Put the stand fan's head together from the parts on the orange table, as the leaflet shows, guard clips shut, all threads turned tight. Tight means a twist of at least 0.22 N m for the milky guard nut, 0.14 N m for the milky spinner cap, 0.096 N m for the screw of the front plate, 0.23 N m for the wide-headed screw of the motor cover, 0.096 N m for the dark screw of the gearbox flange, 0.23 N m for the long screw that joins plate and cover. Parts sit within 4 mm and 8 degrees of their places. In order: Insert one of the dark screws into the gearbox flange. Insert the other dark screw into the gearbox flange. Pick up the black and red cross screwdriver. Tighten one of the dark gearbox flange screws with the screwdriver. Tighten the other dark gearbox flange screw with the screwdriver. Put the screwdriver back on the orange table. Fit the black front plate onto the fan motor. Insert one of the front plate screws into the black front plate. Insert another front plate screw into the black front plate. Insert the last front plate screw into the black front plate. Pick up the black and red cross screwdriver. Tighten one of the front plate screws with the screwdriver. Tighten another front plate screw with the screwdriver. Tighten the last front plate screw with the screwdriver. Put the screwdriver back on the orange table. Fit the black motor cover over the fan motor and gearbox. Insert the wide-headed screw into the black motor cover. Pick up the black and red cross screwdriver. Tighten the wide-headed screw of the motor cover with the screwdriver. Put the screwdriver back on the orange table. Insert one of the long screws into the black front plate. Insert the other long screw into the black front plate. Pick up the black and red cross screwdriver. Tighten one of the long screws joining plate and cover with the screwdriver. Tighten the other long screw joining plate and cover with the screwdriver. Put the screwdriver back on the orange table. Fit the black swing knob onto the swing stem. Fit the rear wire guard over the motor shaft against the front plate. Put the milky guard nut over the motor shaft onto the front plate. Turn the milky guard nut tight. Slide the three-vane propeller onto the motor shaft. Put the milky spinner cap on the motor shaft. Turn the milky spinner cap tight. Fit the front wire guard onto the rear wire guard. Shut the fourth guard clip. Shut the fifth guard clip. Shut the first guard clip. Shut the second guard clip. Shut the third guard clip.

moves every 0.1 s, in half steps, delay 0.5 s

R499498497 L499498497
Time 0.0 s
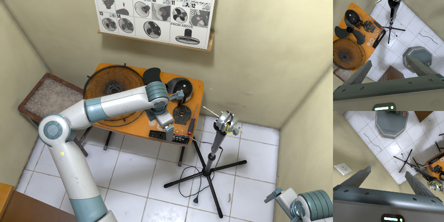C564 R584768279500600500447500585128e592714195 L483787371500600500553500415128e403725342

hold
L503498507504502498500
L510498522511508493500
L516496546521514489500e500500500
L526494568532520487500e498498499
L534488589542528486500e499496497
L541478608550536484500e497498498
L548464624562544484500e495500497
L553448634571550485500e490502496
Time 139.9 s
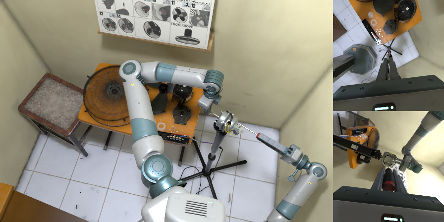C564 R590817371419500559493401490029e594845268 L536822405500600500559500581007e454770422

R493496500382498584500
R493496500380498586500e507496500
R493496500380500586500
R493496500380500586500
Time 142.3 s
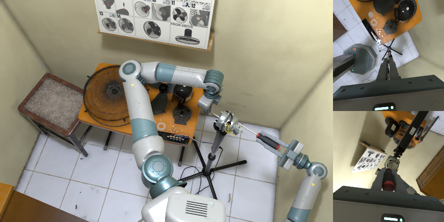C564 R590817372419499559442518421029e608841258 L536822405500600500559500581007e454770422

R492496502450500535500
hold
hold
hold
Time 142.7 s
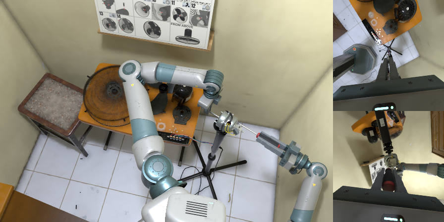C564 R590817372419500559451444433029e611839256 L536822405500600500559500581007e454770422

hold
R501498494
R510498487506500494500
R522498480539500472500
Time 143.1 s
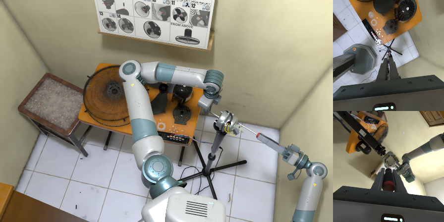C564 R590817372419500559466418453029e612839256 L536822405500600500559500581007e454770422

R529498476574500445500
R523498482603500425500
R514498490618500416500e478512517
R505500496623500412500e474512524
R501500498624500410500
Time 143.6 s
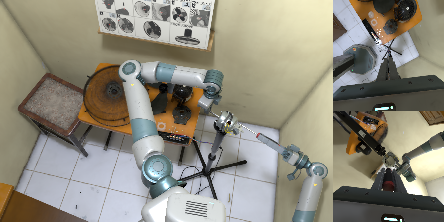C564 R590817371419500559465419453029e613839255 L536822405500600500559500581007e454770422

R501500498624500410500
R499502497624500410500e477508521
R499500497624500410500
R499500497624500410500
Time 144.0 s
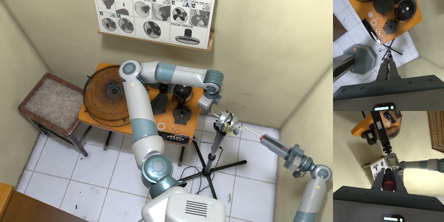C564 R594817369419500559443472422029e610840256 L536822405500600500559500581007e454770422

R499500497624500410500e478506520
R499500497627500410500
R498502496627500410500
R499502497627500410500
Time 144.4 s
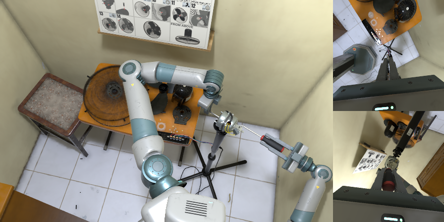C564 R594818369419500559450552431029e607842259 L536822405500600500559500581007e454770422

R498502496624500410500e482504517
R499500497624500410500
R498502496624500410500
R498502496625500409500
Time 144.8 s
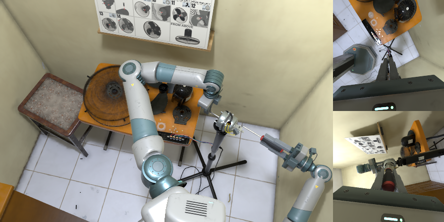C564 R594818369419500559489598485029e604843261 L536822405500600500559500581007e454770422

R498502496625500409500e484502514
R498502496627500410500
R499502494626500411500
R499504494624500410500
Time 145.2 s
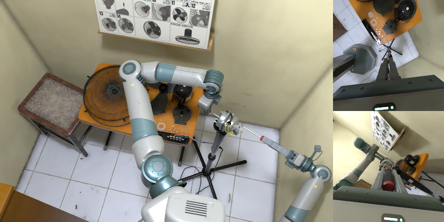C564 R594819369419500559535579549029e601844263 L536822405500600500559500581007e454770422

R499502497624500410500e491500511
R499502497625500409500
R498502496625500409500
R498504496625500409500e491500511
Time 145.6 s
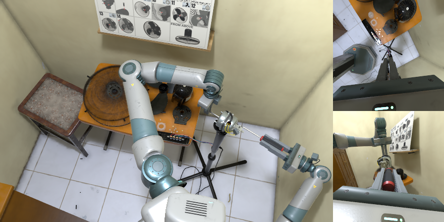C564 R594819369419500559558508581029e599845264 L536822405500600500559500581007e454769422

R499502497625500409500
R499500497620500414500
R499500497587500436500
R499498497551500464500
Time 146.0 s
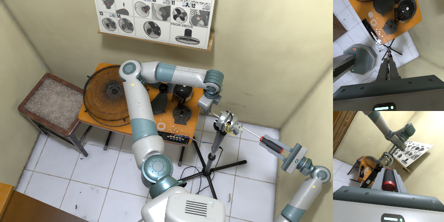C564 R594820369419500559543431559029e597845265 L536822405500600500559500581007e454770422

hold
hold
hold
hold
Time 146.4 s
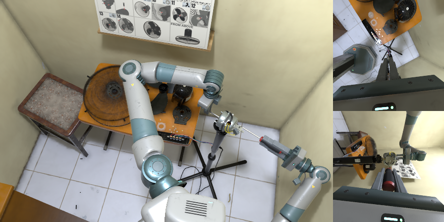C564 R594821369419500559500400500029e596846266 L536822405500600500559500581007e454769422

R492496502502500497500
R484496507506500494500
R483496508506500494500
hold
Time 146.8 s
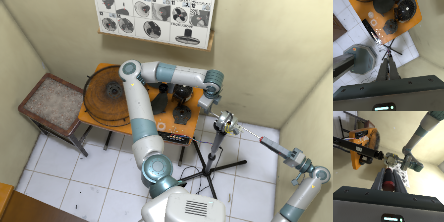C564 R594821369419500559489402485029e596846266 L536822405500600500559500581007e454769422

hold
hold
hold
R499496497
hold
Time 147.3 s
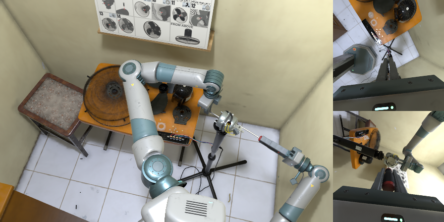C564 R592821370419500559487402482029e595846267 L536822405500600500559500581007e454770422

hold
R498496499
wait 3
R498496499
R497496498
R492496502e492500509
R489498503
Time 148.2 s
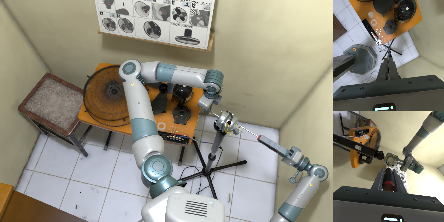C564 R591820370419500559487403482029e595846267 L536822405500600500559500581007e454769422

R491498504
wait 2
R493498500
R493498500495502504500
R493498500465502525500
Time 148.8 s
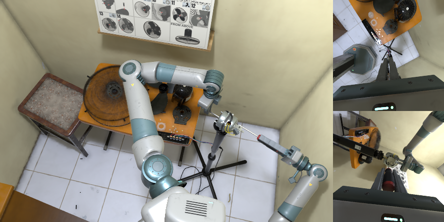C564 R591820371419500559486403482029e594846268 L536822405500600500559500581007e454770422

R493498500430500551500
R494496501403500569500e503496502
R494496501389500579500
R493496500384500583500
R493498500382500587500
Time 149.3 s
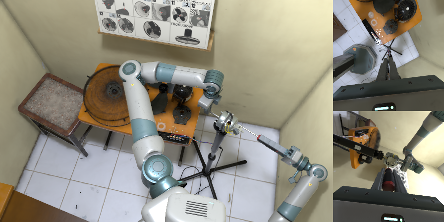C564 R591820371419500559490401486029e594846268 L536822405500600500559500581007e454770422

R493498500382502587500e503498499
R493496500380500586500
R494496501380500586500
R493496503380500586500
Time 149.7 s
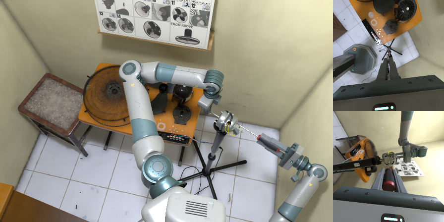C564 R591820371419501559528412539029e595846267 L536822405500600500559500581007e454770422

R493496503382500587500e506498499
R493496503380502586500
R493496503380502586500
R493496503380502586500e504498498
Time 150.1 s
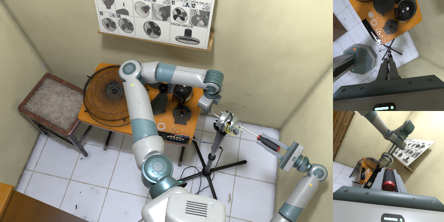C564 R591820371419500559556473578029e596846266 L536822405500600500559500581007e454770422

R493498503382502587500
R493498503382502587500
R493498503382502587500
R493496503380502586500e509496496
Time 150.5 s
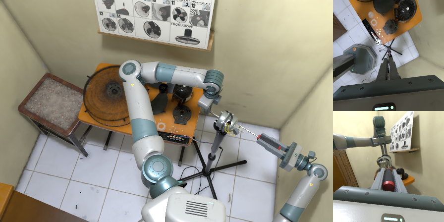C564 R591820371419500559551550570029e598845265 L536822405500600500559500581007e454770422

R493496503380500586500
R493496503380500586500
R493498503382502587500
R492498502382502587500e510496492
